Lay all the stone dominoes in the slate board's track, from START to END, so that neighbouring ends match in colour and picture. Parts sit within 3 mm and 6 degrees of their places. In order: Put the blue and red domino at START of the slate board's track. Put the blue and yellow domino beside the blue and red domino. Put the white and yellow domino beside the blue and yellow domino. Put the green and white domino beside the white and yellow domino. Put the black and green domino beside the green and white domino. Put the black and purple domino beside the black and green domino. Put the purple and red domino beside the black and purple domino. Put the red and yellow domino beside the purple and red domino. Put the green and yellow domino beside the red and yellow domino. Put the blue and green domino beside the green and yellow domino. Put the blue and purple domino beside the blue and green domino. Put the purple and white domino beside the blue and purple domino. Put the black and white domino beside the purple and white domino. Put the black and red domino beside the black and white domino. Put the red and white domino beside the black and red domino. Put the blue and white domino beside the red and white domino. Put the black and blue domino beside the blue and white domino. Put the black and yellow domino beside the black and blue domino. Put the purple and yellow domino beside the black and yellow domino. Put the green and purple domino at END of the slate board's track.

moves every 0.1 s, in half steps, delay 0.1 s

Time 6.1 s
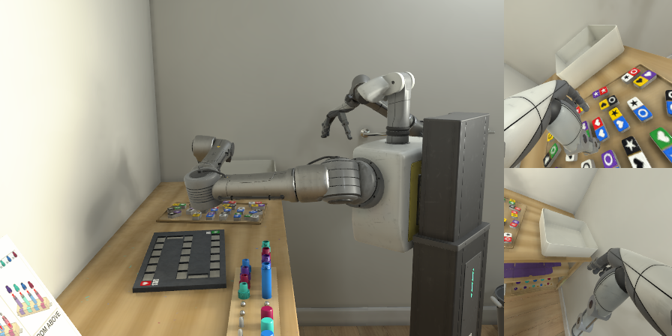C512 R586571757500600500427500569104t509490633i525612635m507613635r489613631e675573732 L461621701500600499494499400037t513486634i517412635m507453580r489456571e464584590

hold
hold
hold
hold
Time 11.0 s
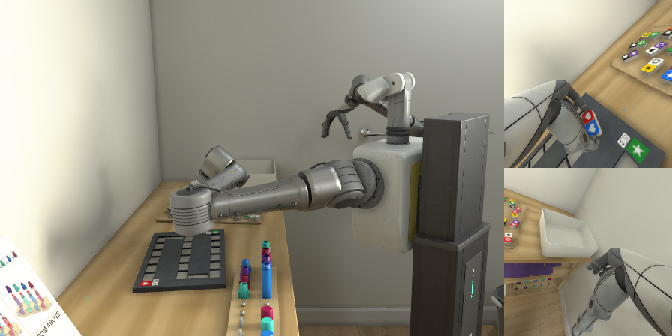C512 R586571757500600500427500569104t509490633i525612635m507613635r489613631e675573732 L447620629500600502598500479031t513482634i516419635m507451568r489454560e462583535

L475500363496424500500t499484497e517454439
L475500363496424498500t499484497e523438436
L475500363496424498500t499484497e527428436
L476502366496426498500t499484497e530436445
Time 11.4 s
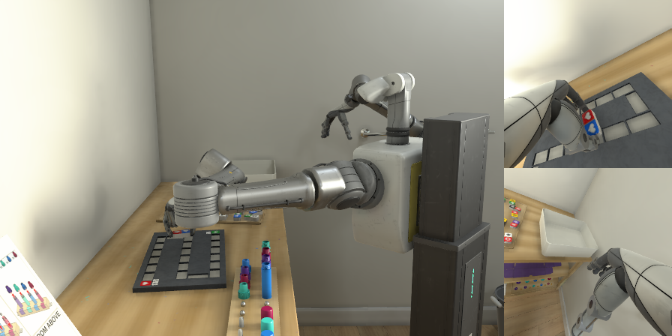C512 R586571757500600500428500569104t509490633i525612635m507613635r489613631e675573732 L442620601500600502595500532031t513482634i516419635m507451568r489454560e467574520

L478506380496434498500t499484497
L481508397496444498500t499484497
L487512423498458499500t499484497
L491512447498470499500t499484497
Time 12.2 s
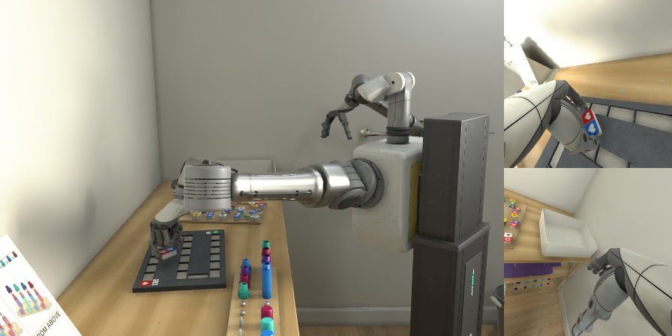C512 R585571757500600500428500569104t509490633i525612635m507613635r489613631e675573732 L437623573500600500565500576031t513482634i516419635m507451568r489454560e475562507

L501500498t498484497
L501510498t498484497
L501522498t498484497
L502526496t498484497
L503522499t498484497
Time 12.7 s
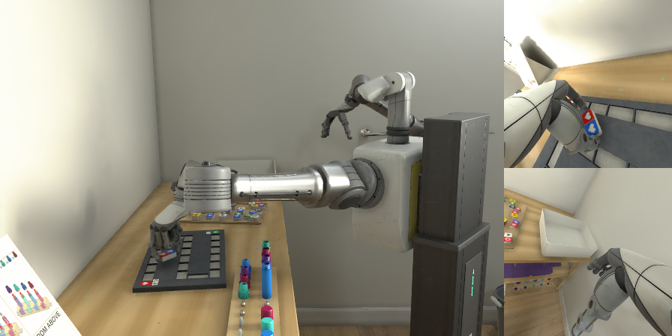C512 R586571757500600500427500569104t509490633i525612635m507613635r489613631e675573732 L437625573500600500565500576031t513482634i516419635m507451568r489454560e475563507

L503516499t498484497
L503510499t498484497
L501504498t498484497i503516497
Lt498484497
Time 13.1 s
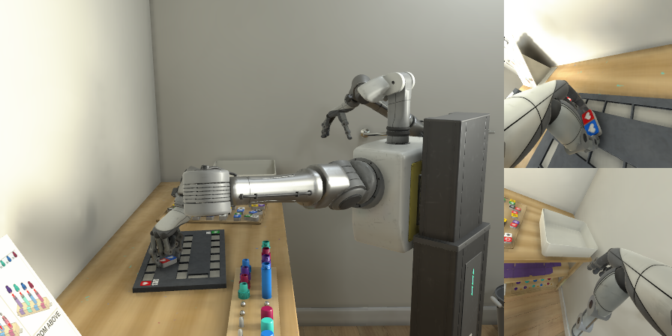C512 R585571757500600500427500569104t509490633i525612635m507613635r489613631e675573732 L437629573500600500565500576031t513482634i516419635m507451568r489454560e474565507

Lt498484497i502516497
Lt498484497
Lt498488498i501512498
L501500498t500496500i501504500
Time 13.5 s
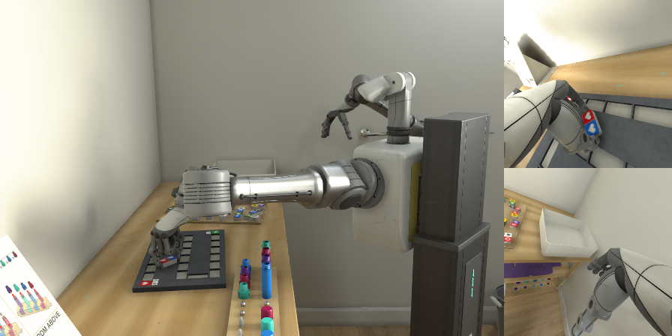C512 R586571757500600500427500569104t509490633i525612635m507613635r489613631e675573732 L437629573500600500565500576031t513482634i517420635m507451568r489454560e474565507

L501498498t500501500i501500500
Li500499500
L501496498i500499500
L501492498t500500499i500498500
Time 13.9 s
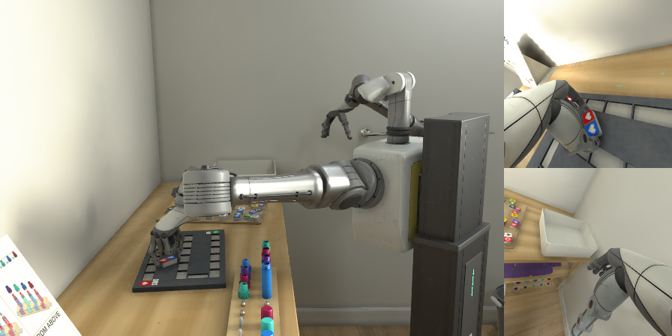C512 R586571757500600500427500569104t509490633i525612635m507613635r489613631e675573732 L437629573500600500565500576033t513484634i517419635m507451568r489454560e474565507

L503488499t500502500i500497500
L503476499t499505500i500494500m500501504r500501503
L502466501500502500500t499503500m500502507r500501506
L500470500500514500500t500501500i499497500m500502508r500501506
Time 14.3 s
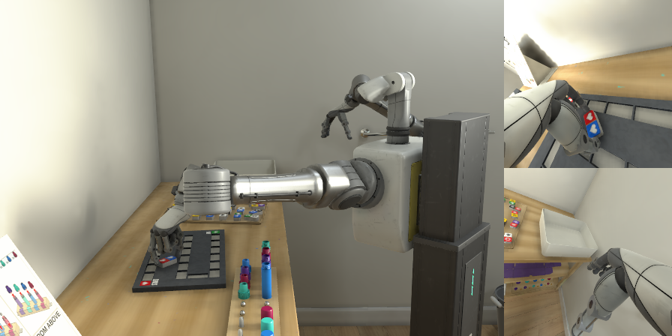C512 R585571757500600500427500569104t509490633i525612635m507613635r489613631e675573732 L437627573500600500565500576037t513486633i517414635m507451569r489454561e475563507

L501482498500526500500m500500506r500501506
L502490496500522500500m500500505r500501505
Lr500501504
Lm500500502
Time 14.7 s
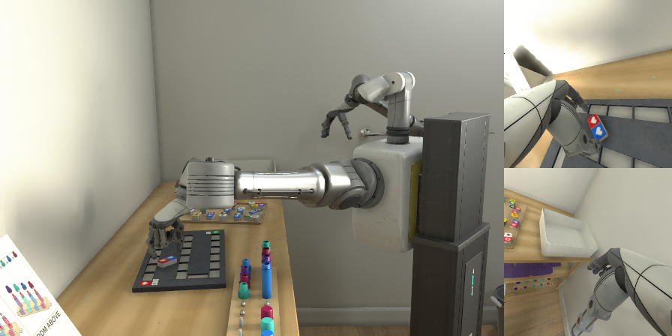C512 R586571757500600500427500569104t509490633i525612635m507613635r489613631e675573732 L437622573500600500574500567039t512487633i516411635m507453578r489456569e477560504

hold
Lm500500501
hold
L503500499
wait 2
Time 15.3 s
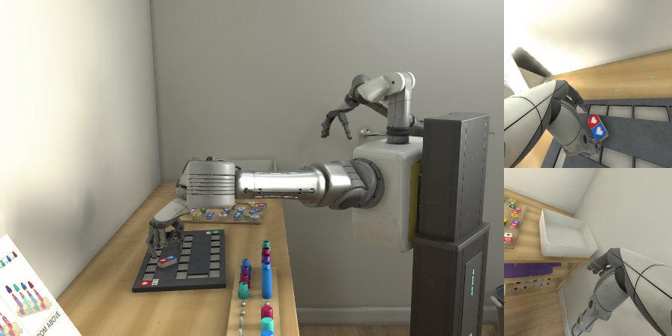C512 R586571757500600500427500569104t509490633i525612635m507613635r489613631e675573732 L437622573500600500574500567039t512487633i516411635m507453580r489456571e477559504

hold
L503498499500528500500t500498500i500504500
L503496499500556500500t501495500i500507500
L503496497502576501500t501492501i500510500
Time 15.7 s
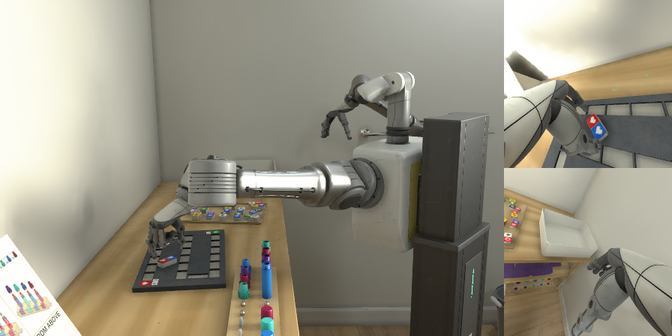C512 R585571757500600500427500569104t509490633i525612635m507613635r489613631e675573732 L437623573500600500582500557037t513486633i516414635m507453580r489456571e478558503

L501496498502582501500t501491501i500505500
L503498499502584501500t501492500i500505500
L503498499502584501500t499502500
L503498499503584499500t500497499i501510499m500500498r500500498
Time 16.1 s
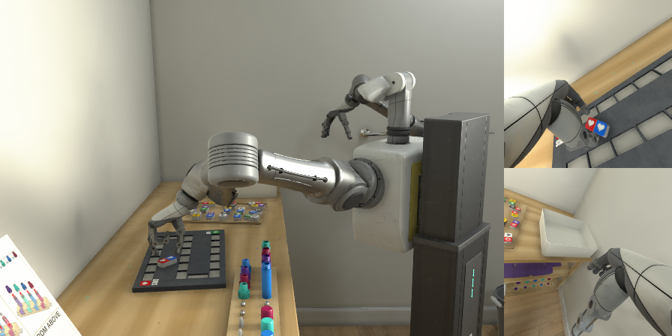C512 R586571757500600500428500569104t509490633i525612635m507613635r489613631e675573732 L437623573500600499600500504023t514476634i516422635m507453580r489456571e490545494

L502498496503582499500t500499500i500502500m499500500r501500500
L502498496502576501500i500501500m500500501r500500501
L501496498502564501500t500492499i500505499m500500499r500500499
L501496498502546501500t500498500i499499500m500500501r500500501e510490498
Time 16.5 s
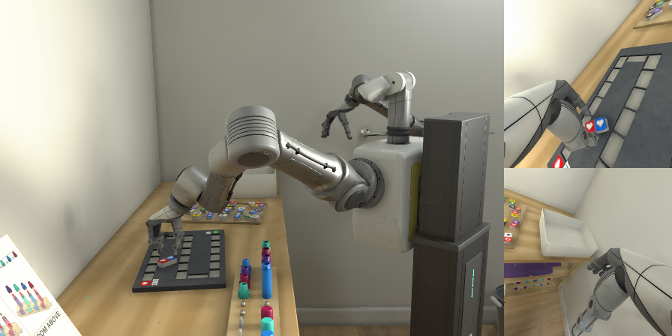C512 R586571757500600500428500569104t509490633i525612635m507613635r489613631e675573732 L438623573500600499587500450020t514476634i517426635m507453580r489456571e500533492

L501498498502530501500m500500501r500500501
L501498498502516501500r500500501
Li500498500
hold
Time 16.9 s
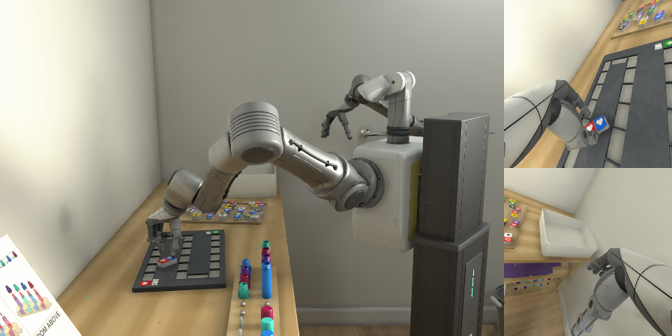C512 R585571757500600500427500569104t509490633i525612635m507613635r489613631e675573732 L437622573500600500575500434019t515474634i516425635m507453581r489456572e501531491

hold
L499502497500502500500
L498508499500504500500
L498512499
L501516498500502500500
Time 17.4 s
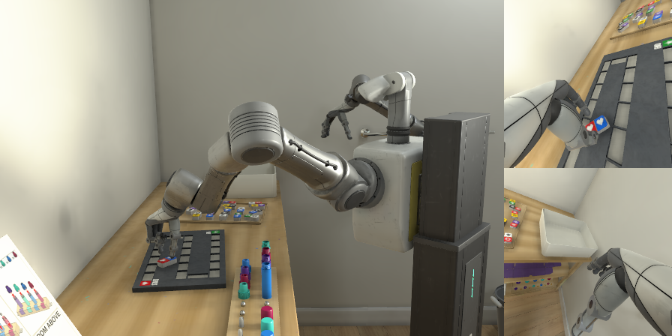C512 R586571757500600500427500569104t509490633i525612635m507613635r489613631e675573732 L437623573500600500575500433019t515474634i516424635m507453581r489456572e501532491

L503520499
L504522500
L503518499
L501512498
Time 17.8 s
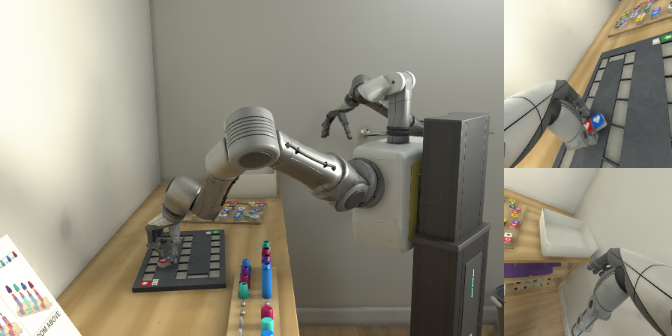C512 R586571757500600500427500569104t509490633i525612635m507613635r489613631e675573732 L437627573500600500574500433019t515474634i516424635m507453581r489456572e499534491

L501506498
hold
hold
Lt500498500i500501500
Lt501495500i500504500
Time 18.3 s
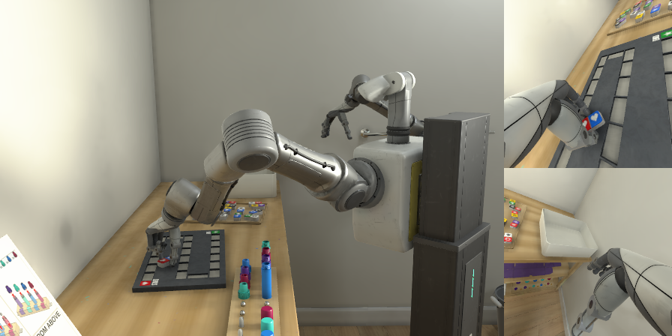C512 R586571757500600500427500569104t509490633i525612635m507613635r489613631e675573732 L437629573500600500574500433019t515474634i516424635m507453581r489456572e498535491

hold
Lt501496500i500504500
Lt501496500i500504500
Li500504500
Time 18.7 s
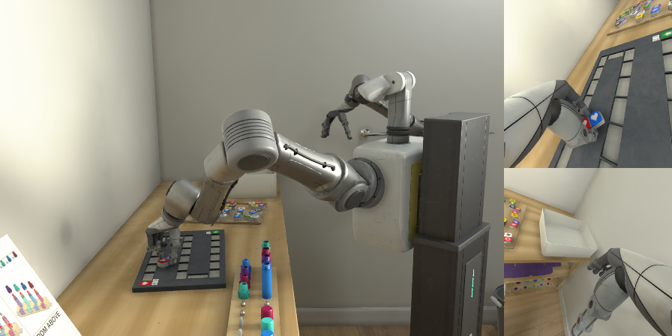C512 R586571757500600500428500569104t509490633i525612635m507613635r489613631e675573732 L437629573500600500574500433013t515469634i516427635m507453580r489456572e498535491

Lt500496500i500505500
Lt500498499i500504499
Lt500492497i501509497m500500497r500500498
Lt501486496i502515496r500500497
Lt501485496i502515496m500500496r500500497
L503494499t501485496m500500497r500500497
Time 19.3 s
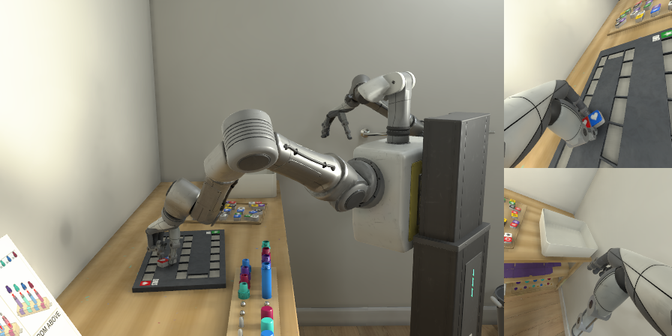C512 R585571757500600500427500569104t509490633i525612635m507613635r489613631e675573732 L437629573500600500574500433009t516467634i516430635m507453578r489456570e498535491

L503490499t501485496m500500497r500500497
L501480498t501485496m500500497r500500497
L501472498500498500500t501485496m500500497r500500497
L496460489500488500500t501485496m500500497r500499497
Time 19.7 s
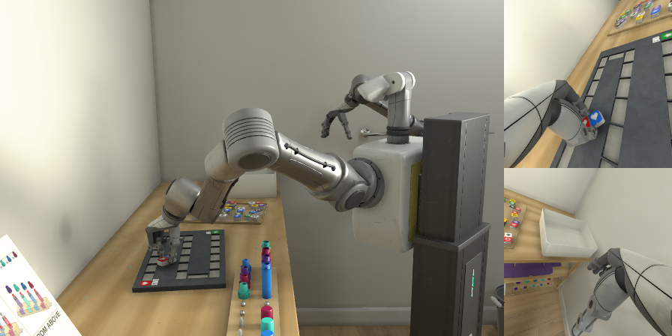C512 R585571757500600500427500569104t509490633i525612635m507613635r489613631e675573732 L437627573500600500574500433009t516467634i516430635m507453574r489456566e499534491

L492452479500474500500t501486496m500500497r500499497
L487462466500460500500t501486496m500500497r500499497
L482480457500448500500t501486495m500500497r500499498
L477496450500440500500t501485495m500499498r500499499
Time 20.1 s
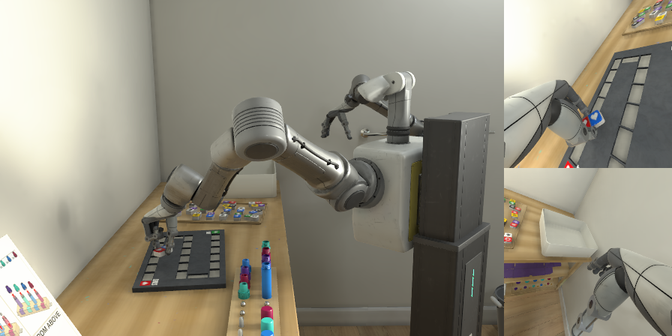C512 R586571757500600500427500569104t509490633i525612635m507613635r489613631e675573732 L435619569500600500584500446009t516467634i516430635m507453570r489455562e504529491

L474504446498434499500t501486496r500499499
L477512450498440499500t501486496m500499499
L482520457499448502500t501486496
L486528467499462502500t501486496
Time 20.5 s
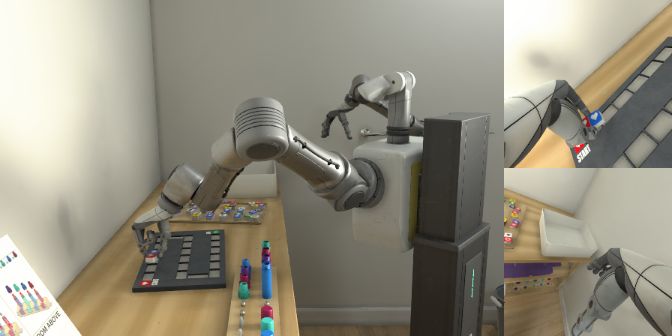C512 R585571757500600500428500569104t509490633i525612635m507613635r489613631e675573732 L430620559501600500599499487010t516467634i516430635m507452568r489454560e504530491

L492530479499474502500t500486496
L496520489t500486496
L500506496498496499500t500486496
Lt500486496
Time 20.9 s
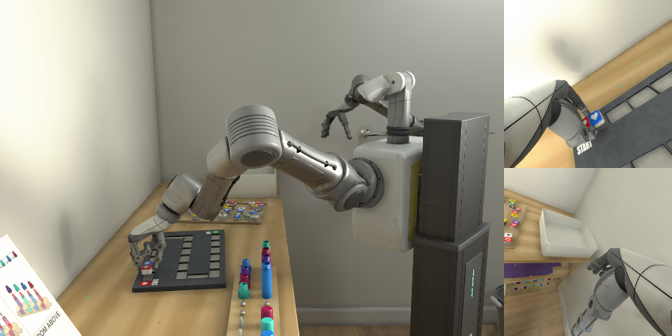C512 R585571757500600500427500569104t509490633i525612635m507613635r489613631e675573732 L428626554500600500600500507010t516467634i516430635m507452568r489454560e500533491

Lt500486496
Lt500486496
Lt500486496
L503502499t500486496
L503510499502504501500t500486496
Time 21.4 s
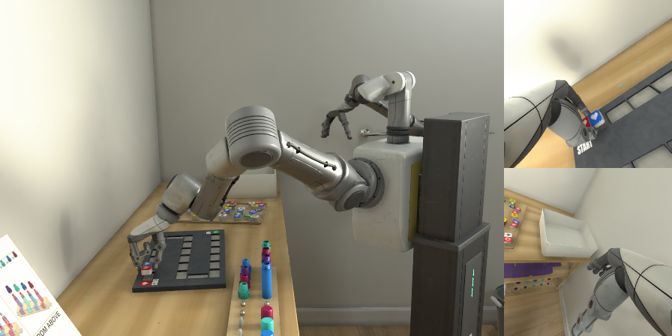C512 R585571757500600500427500569104t509490633i525612635m507613635r489613631e675573732 L428626554501600500600499508010t516467634i516430635m507452568r489454560e500533491

L503516499t500486496
L501516498t500486496
L500510500t500486496i503515495
Lt500486496
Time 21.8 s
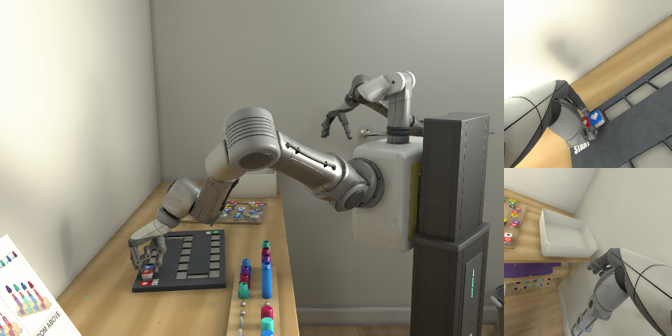C512 R586571757500600500427500569104t509490633i525612635m507613635r489613631e675573732 L428629554500600500600500506010t516467634i516430635m507452568r489454560e499534491

Lt500485496
Lt500485496
Lt500485496
Lt500492498i501507498
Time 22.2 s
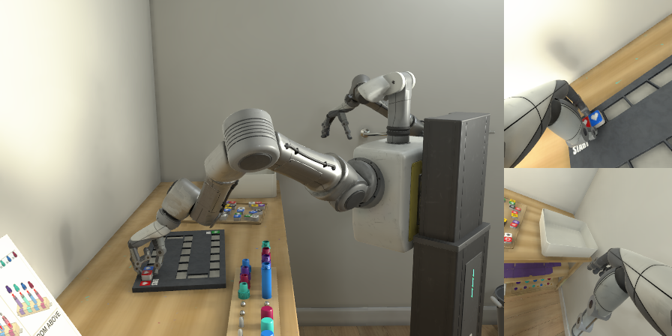C512 R586571757500600500427500569104t509490633i525612635m507613635r489613631e675573732 L428629554500600500600500506010t516467634i517430635m507452568r489454560e499535491

L503498499t500500499i500500501
Lt500501500i500499500
hold
Lt500500499i500499499
